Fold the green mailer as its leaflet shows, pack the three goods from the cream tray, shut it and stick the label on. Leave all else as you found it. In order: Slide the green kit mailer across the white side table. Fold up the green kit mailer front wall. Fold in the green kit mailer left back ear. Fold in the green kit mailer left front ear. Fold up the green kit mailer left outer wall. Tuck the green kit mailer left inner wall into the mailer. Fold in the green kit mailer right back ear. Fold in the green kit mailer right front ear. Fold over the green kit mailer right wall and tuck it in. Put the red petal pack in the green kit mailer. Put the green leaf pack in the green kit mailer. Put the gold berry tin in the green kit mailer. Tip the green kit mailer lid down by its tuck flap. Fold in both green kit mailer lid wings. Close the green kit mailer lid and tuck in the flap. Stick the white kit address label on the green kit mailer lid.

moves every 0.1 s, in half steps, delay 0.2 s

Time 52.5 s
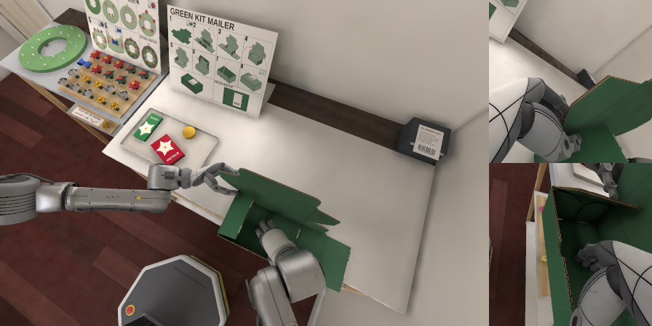C565 R512675257513596477458526587104t507473625i525628625m507629625r488630621e527598164 L485660301580517442443490419012t517460632i524433635m506431635r489433631e353622284

L505508493497492492500t499506501
Rm500506501 L506510495497492492500t499508501i501498500m500499500r500498500
L504514496495492492500t499508501
L504514496495492492500t498509502
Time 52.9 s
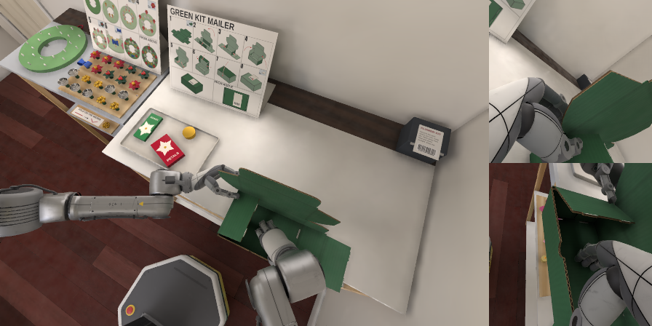C565 R512675257513596477458526587104t507473625i525628625m506629625r488630621e527598164 L487660301584511446447491416018t516464633i524430635m506429635r489429631e354625278

L502516496495492494500
L500512496498494496500t499508501
Rm500506500 Lt499507501
L500508498
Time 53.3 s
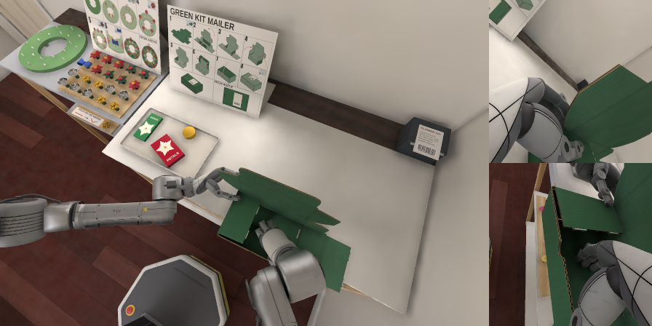C565 R512675257513596477458526587104t507473625i525628625m506629625r488630621e527598164 L487662300587505450451491413023t515469634i525429635m506429635r489428631e357628272

hold
Lt499507501
hold
R497508494 Lt499507501
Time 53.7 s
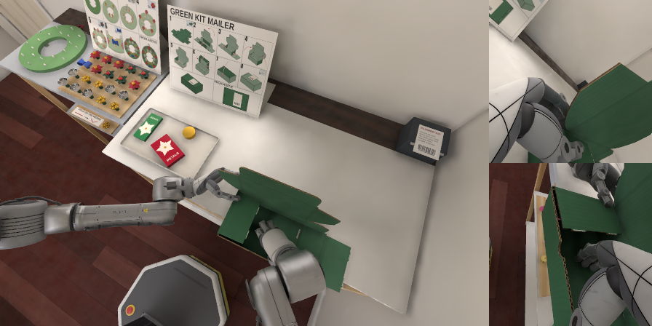C565 R512675257513596477458526587104t507473625i525628625m507629625r488630621e527598164 L487662300587505451451491413024t515469634i525429635m506429635r489428631e357628271

R495484492
R492462497488496497500i500498502m500498502r500496502 Lt499507501
R488448505492490497500i500494505m500489505r500493505 Lt499507501
R483448510496486498500i500491506m500486506r500490507 Lt499506501
R481450514498486500500i500489507m500487507r500490507
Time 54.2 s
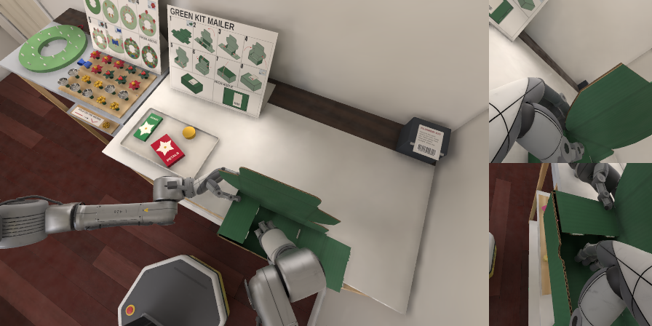C565 R511670256514595473456530585104t507473625i525627626m506630627r488627622e529595165 L488662301587505451451491413026t515471634i525429635m506429635r489428631e357628271

R481452516498484500500i500489506m500488505r500489505 Lt499505501
R478458518498482500500i500489504m500489503r500489503
R472466523498482500500i500489502m500489501r500489501
R464474525498480500500i500489500m500490500r500490500
